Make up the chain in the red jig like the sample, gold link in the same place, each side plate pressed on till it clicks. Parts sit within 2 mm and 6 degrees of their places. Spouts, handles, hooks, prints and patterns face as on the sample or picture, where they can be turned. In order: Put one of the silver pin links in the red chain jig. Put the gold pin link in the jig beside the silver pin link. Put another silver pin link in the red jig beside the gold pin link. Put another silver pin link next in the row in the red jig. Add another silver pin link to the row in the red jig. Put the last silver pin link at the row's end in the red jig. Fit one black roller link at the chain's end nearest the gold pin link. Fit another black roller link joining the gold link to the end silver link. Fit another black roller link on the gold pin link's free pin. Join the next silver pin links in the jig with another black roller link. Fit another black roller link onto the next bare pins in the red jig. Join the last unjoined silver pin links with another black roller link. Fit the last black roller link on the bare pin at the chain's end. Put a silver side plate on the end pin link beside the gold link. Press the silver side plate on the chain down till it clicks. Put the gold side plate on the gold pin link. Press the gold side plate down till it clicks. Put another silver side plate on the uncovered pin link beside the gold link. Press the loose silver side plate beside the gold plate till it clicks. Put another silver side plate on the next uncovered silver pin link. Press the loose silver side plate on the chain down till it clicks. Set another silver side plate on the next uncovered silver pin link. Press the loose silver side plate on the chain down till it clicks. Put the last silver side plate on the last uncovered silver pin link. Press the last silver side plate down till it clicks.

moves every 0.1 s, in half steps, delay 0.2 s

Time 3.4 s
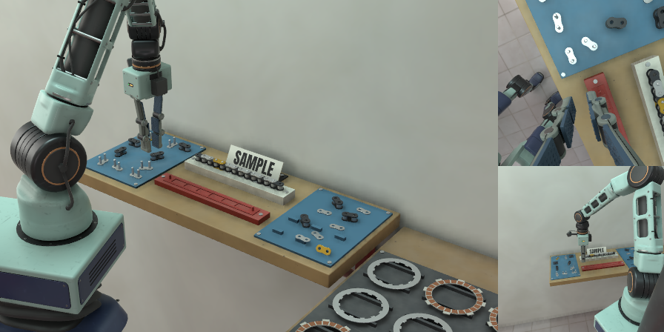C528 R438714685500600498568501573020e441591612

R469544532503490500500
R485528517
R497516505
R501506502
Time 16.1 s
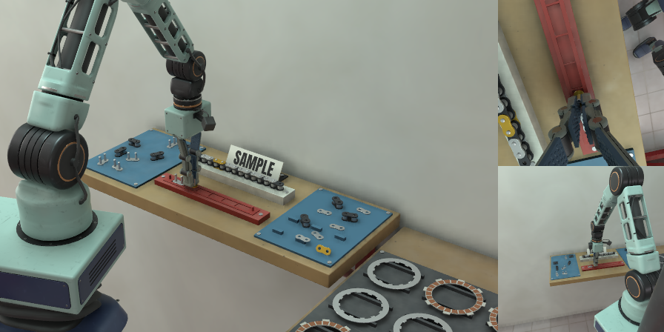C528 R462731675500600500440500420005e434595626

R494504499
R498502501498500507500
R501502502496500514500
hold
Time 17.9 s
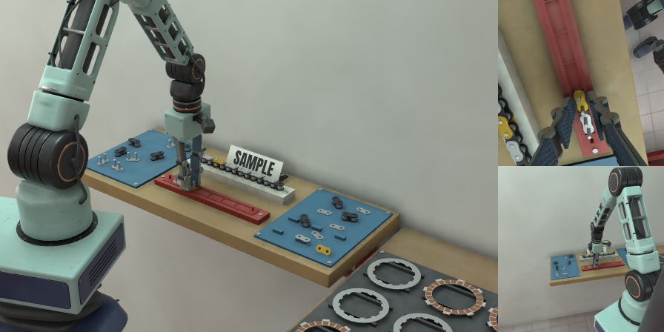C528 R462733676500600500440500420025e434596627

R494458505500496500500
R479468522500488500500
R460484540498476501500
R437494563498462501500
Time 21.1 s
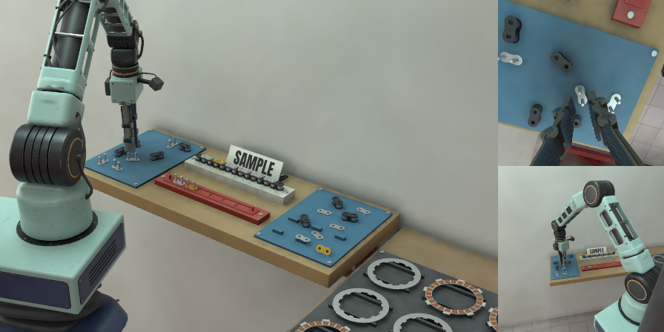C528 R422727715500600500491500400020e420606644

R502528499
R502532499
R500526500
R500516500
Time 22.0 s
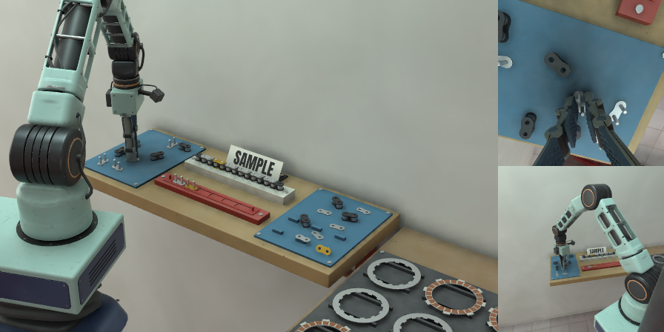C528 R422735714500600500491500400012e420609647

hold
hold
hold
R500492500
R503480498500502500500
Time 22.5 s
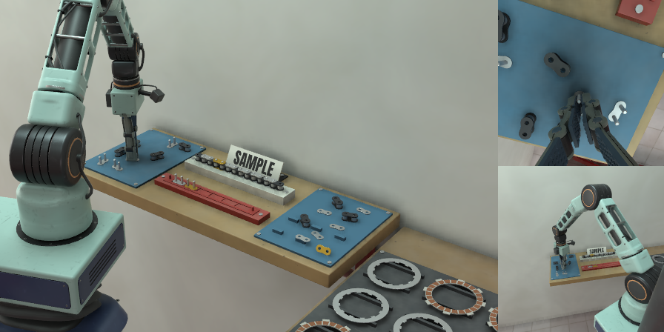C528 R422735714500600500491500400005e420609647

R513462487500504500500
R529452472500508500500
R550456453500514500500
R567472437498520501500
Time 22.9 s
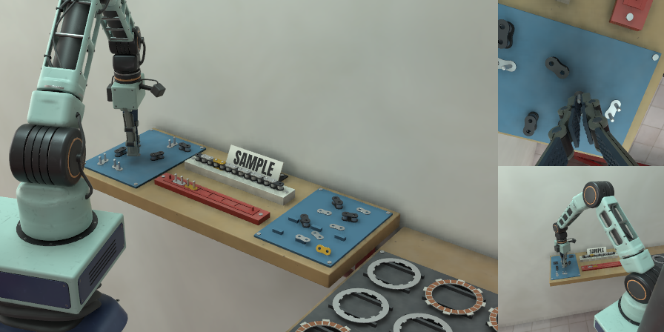C528 R426728711500600500488500401005e421604642

R580486424498526501500
R585494417500530500500
R583500418500534500500
R587500416499536498500e529482459
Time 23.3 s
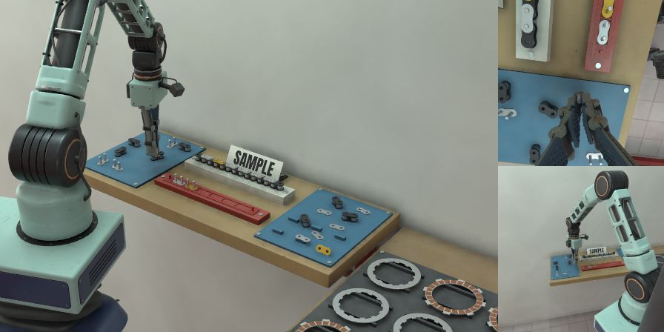C528 R440724698499600500472500404005e424598634

R585500417497532500500
R585500417497530500500
R571504431500522500500
R558510444500516500500
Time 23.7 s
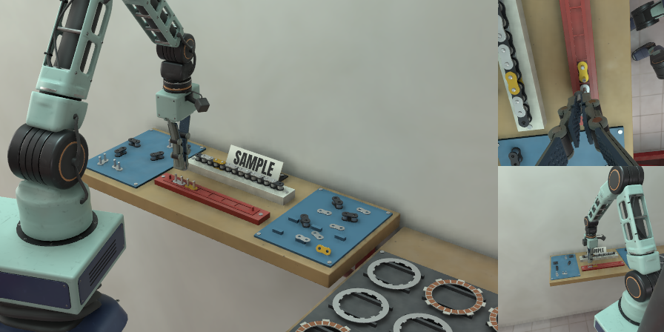C528 R458724680499600500449499414005e430593625

R539522462499510498500
R521534481499506498500
R506532495
R502520499
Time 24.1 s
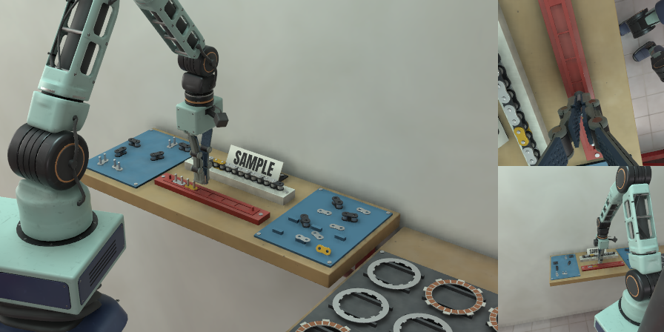C528 R469727670499600500440500420005e435593621

R499510498
hold
R500500500
hold
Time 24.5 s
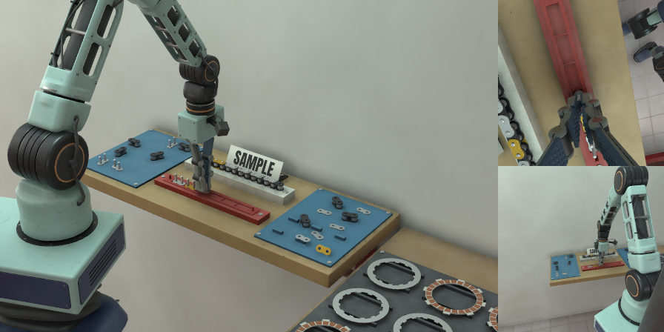C528 R470731669499600500440500420005e437595623

R501500502
R501504502502500493500
R501510502504500486500
R496508501
R494504499
R500504500498500507500
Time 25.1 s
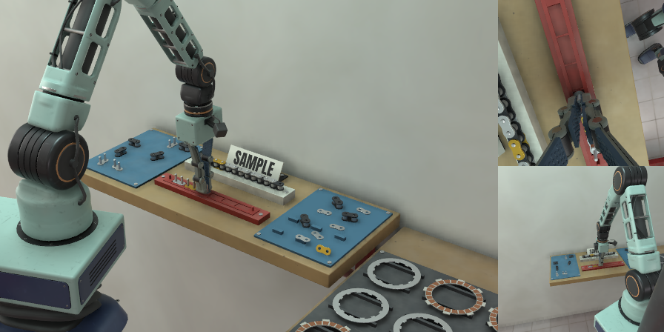C528 R470732670504600502440504420005e435594624

R503502500496500514500
hold
hold
hold
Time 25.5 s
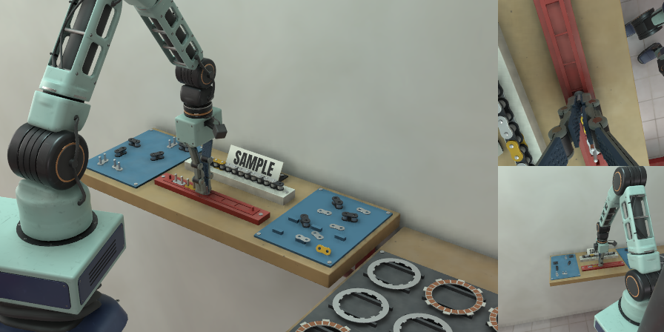C528 R470733670500600500439500420005e437595624

R500502500500500500520
hold
hold
hold
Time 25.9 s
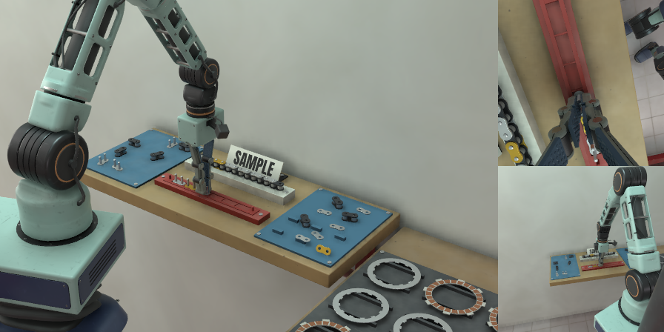C528 R470733670500600500440500420007e437595625

hold
hold
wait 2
R500494500500500500492
R500482500
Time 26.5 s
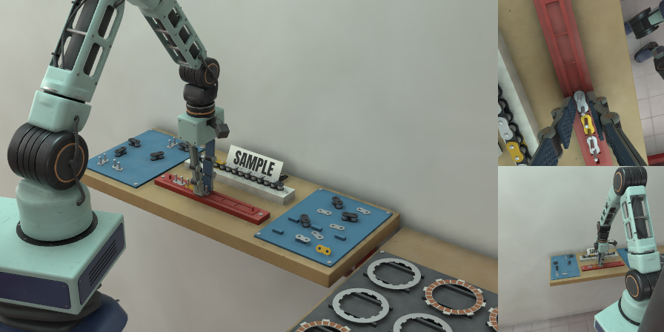C528 R470733670500600500440500420025e437595624

R498466501500500500494
R492458503
R476466514500502500500
R456482528500504500500
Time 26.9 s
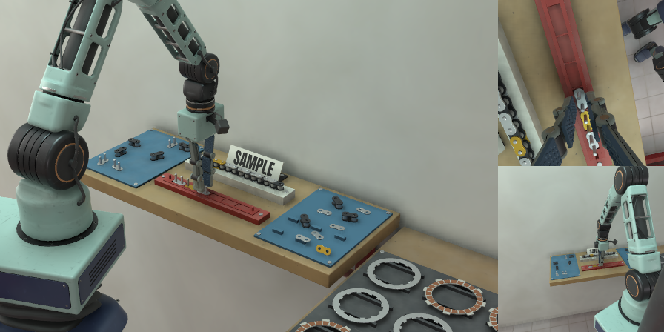C528 R470729670500600500440500420020e436594622

R432494543498506501500
R412498557498508501500
R402500563500510500500
R399500562500512500500e464506526
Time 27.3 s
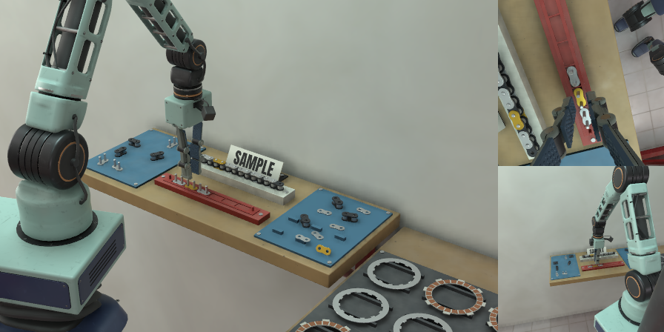C528 R461724675499600500437499422020e430592622

R399500562500512500500
R397500566501512502500
R399502562501512502500
R405502557501510502500
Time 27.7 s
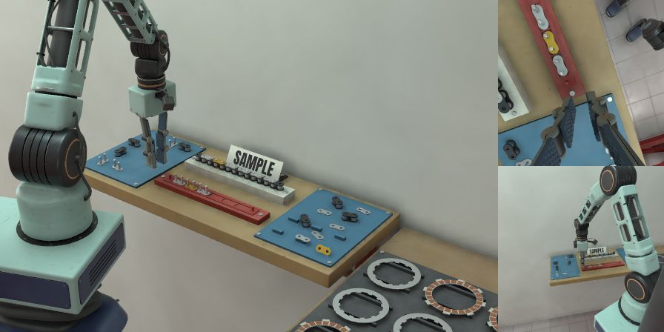C528 R439724689500600499431499428020e421593628

R425506547501506502500
R448510534501504502500
R471514518
R488514507
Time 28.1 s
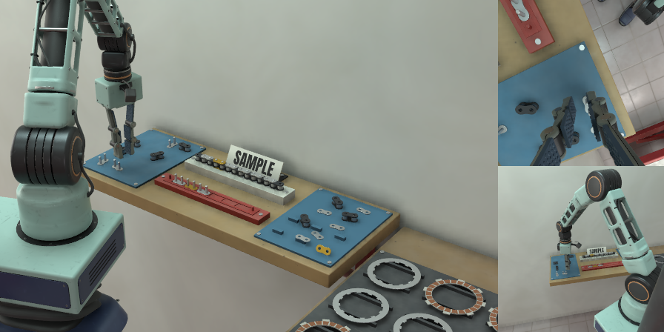C528 R417725701499600499426499433020e411598637

R497510502
hold
hold
R502500499
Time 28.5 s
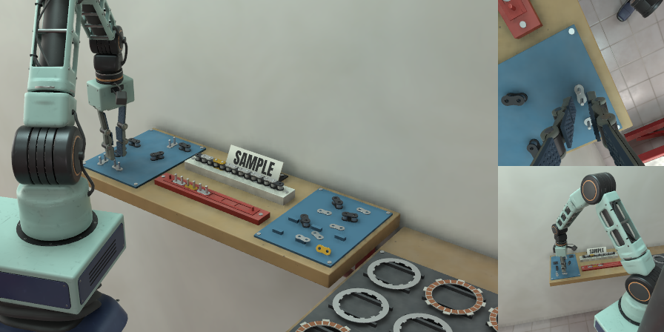C528 R414727703499600499425499433020e411599638

R502502499500500500493
R502508499
R502518499
R500528500
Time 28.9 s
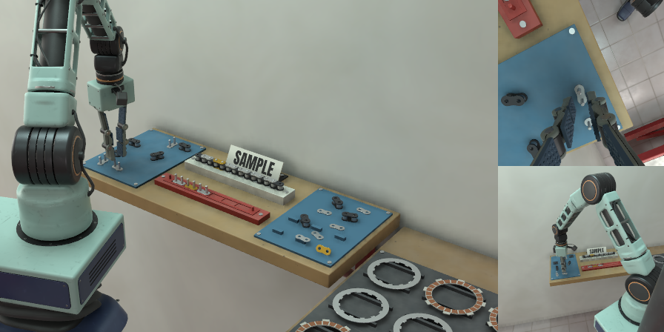C528 R414727703499600500425499433019e411599638

R500532500
R499526498
R500516500502500499500
hold
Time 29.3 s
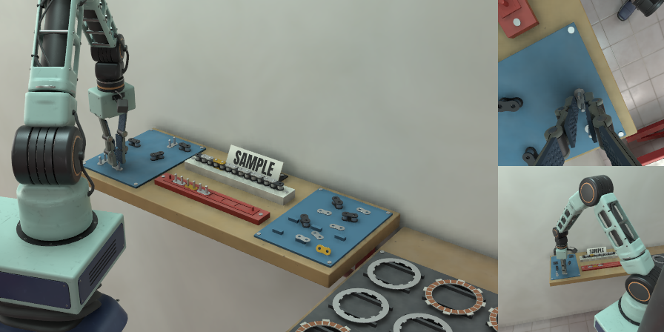C528 R415734703499600499425499433013e411602641

hold
hold
R500500500500502500494
hold
hold
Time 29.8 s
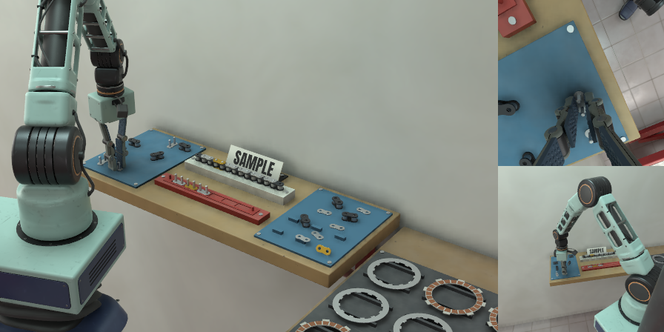C528 R414735703499600500425500433013e410602642

hold
hold
R500500500500498500497
hold
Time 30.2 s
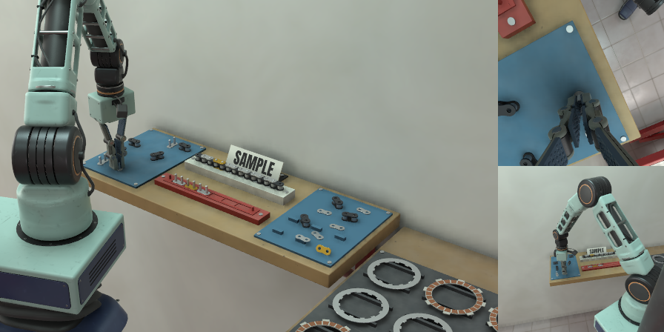C528 R414735703499600500425500434005e410602642

hold
R502490499
R505478496
R520460487
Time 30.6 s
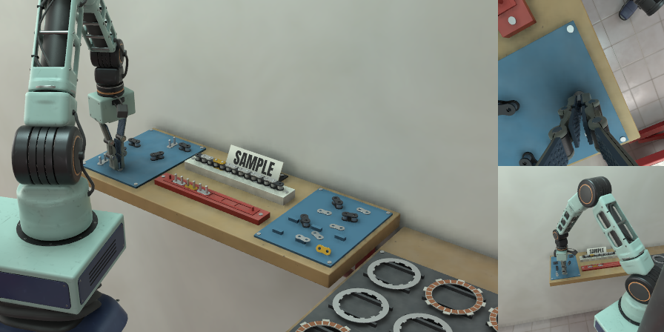C528 R414735703499600500425499433004e410602642

R541450475500498500500
R570458457500496500500
R591474441498494501500e546474456
R601490435498490501500e550480460
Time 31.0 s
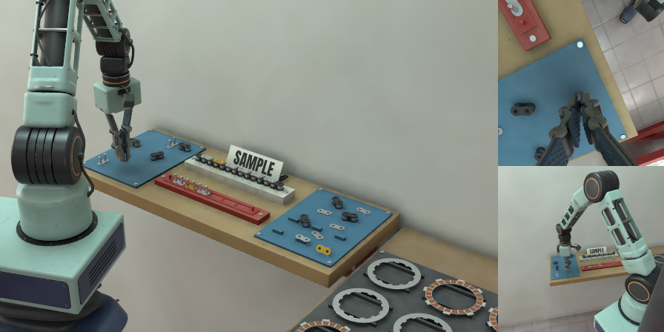C528 R421726699500600500426500433004e412598636

R607498433499488498500e545484464
R606500431499488498500
R608500430499488498500
R608500430498488501500
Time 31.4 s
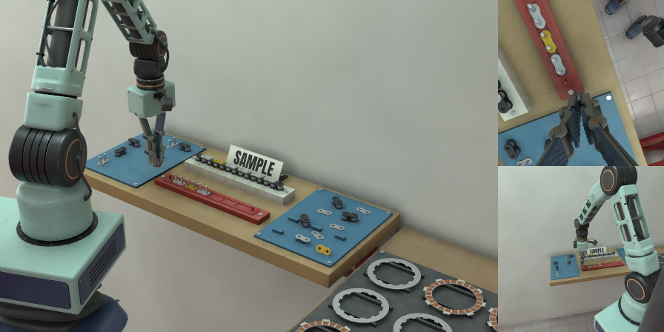C528 R443724685499600500431500427004e422593627

R606500431500490500500
R597502439499492498500
R585508446499494498500
R557522465499496498500
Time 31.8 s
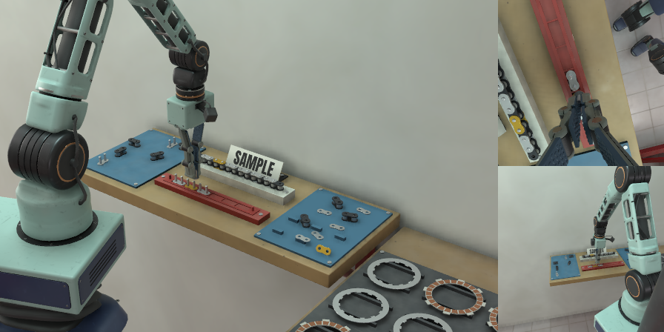C528 R469724669499600500438499422004e434591619

R531534481
R511532494
R503522498
R500510500
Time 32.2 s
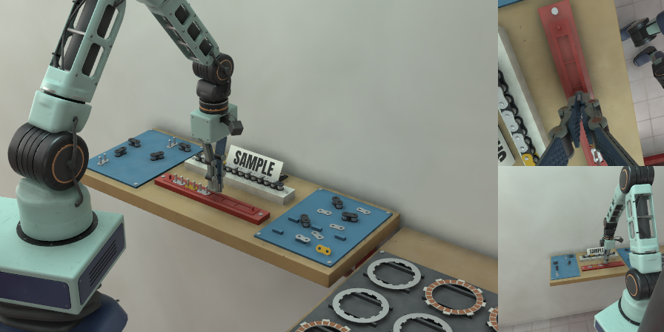C528 R478729664499600500439499420004e439593620

R498504501
hold
hold
R500504500502500493500
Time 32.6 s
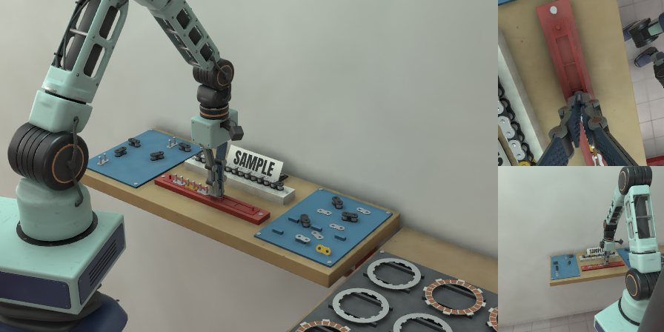C528 R478731664500600500439499421004e440595621

R500510500504500486500
R496508501504500489500
R494504499500500497500
R499504498498500507500
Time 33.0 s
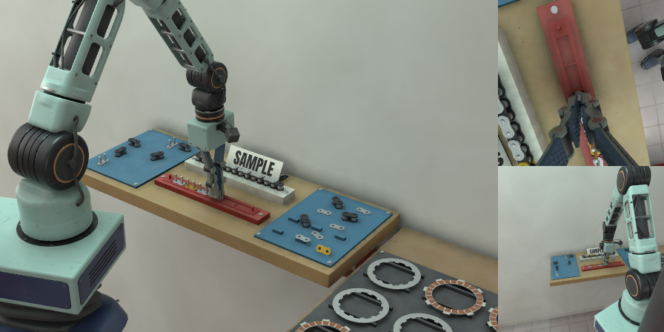C528 R477733664506600502439505421004e438594622

R502504499496500514500
R502504499496500511500
hold
hold
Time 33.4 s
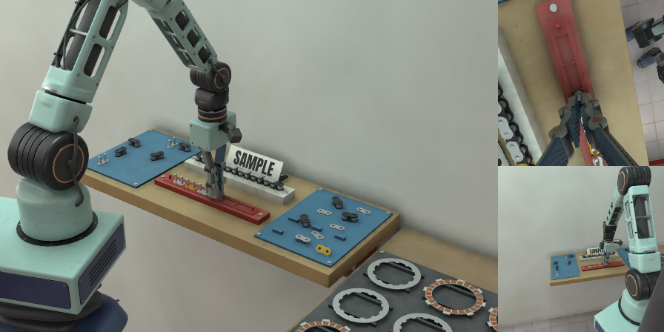C528 R478733664500600500439500420004e440595622

R500502500500500500520
hold
R500502500
hold
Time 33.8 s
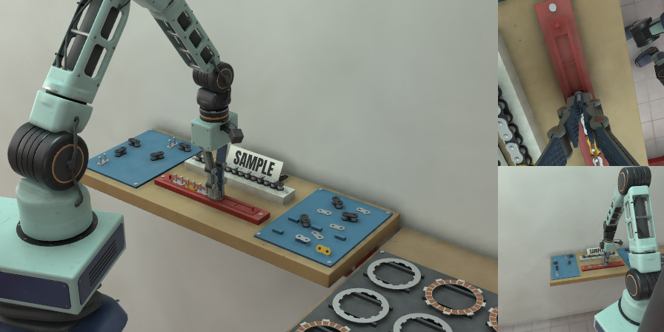C528 R478733664500600500439500420011e441595622

hold
hold
R499494498500500500492
R499484498
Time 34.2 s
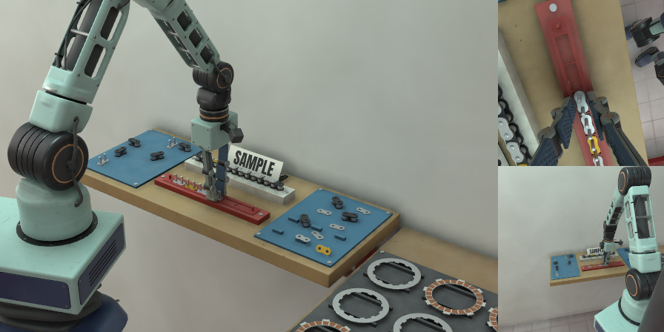C528 R478733664500600500439500420025e441595622

R500468503500498500495
R499458508500494500500
R490466526498486501500
R479480547498474501500
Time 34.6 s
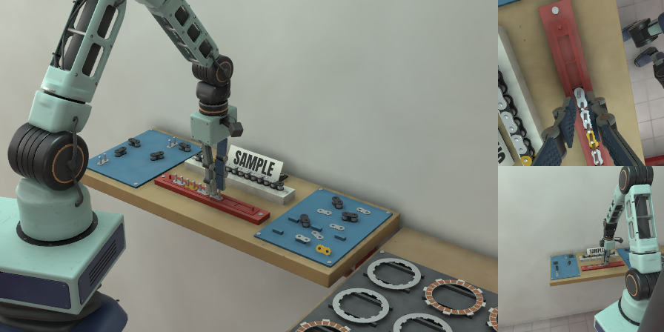C528 R477727665500600500441500419020e438593619

R467492577500456500500e503512523
R459498596500440500500e507522535
R455502604500430500500e506530543
R451502613500424500500e507534548
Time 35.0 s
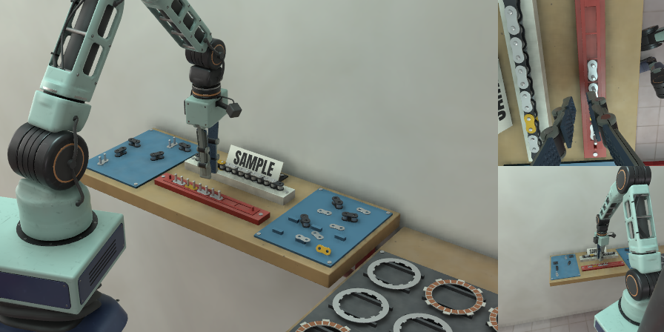C528 R472724677499600500462499407020e438594622

R450500611501422502500
R451500613503422500500
R452502610503424500500
R452502610501424502500
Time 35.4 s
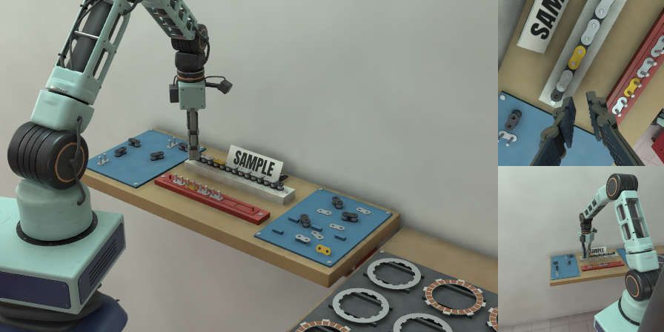C528 R460724703500600499526499403020e440604635

R453502609501428502500
R457502600503436500500
R463506583502450499500
R475510558502466499500
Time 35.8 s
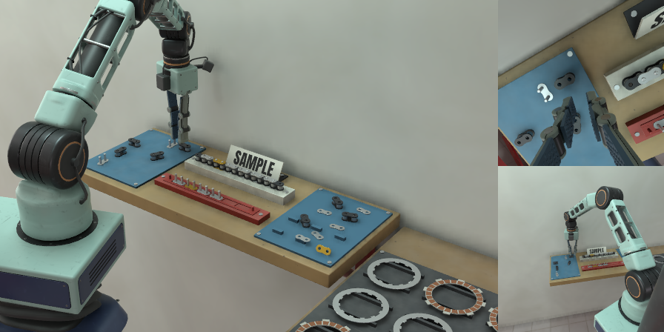C528 R451724724499600499568500427020e440614645

R486514534503482500500
R496516514503492500500
hold
hold
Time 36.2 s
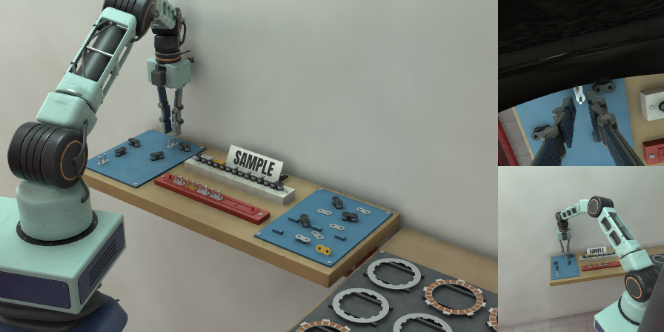C528 R446727734499600499582500443020e438624654

hold
hold
R501510502500502500492
R501520502
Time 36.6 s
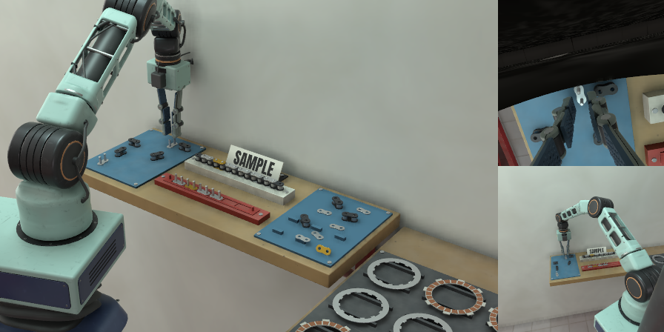C528 R446727735499600500583500444020e438625654

R500528500
R500530500
R498526501
R498516501
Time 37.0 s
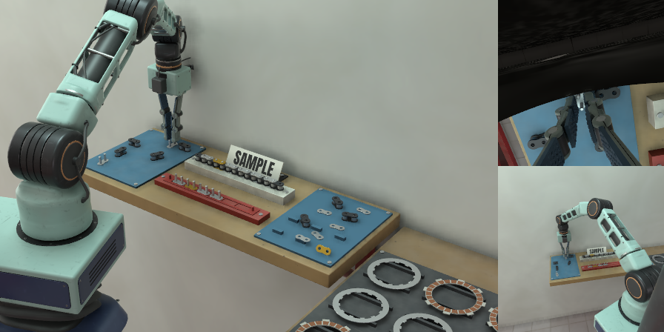C528 R446732735499600499582500443012e438627655

R500506500
hold
R500502500500500500495
hold
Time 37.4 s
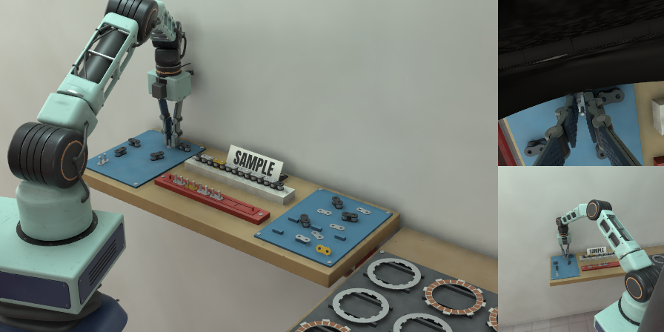C528 R446735735499600499582500443012e438628656

hold
R500500500500500500497
hold
hold
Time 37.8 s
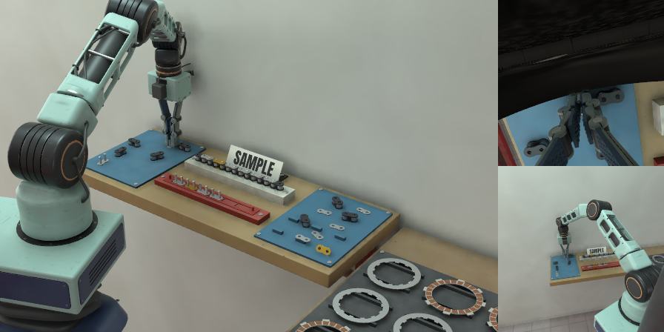C528 R446735735499600499582500443005e438629656

hold
hold
R500490500
R500478500
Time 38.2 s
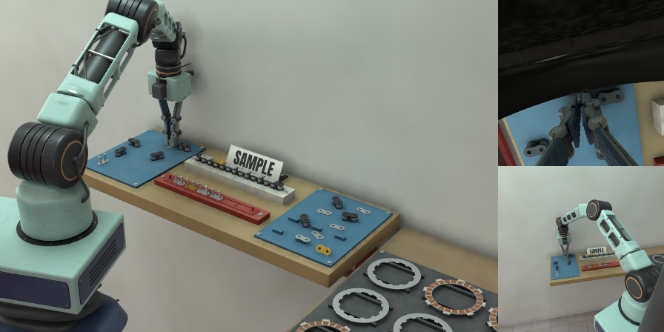C528 R446735735499600499582500443004e438628656

R503462495500498500500
R509454485500494500500
R519460462500484500500
R530472438500474500500
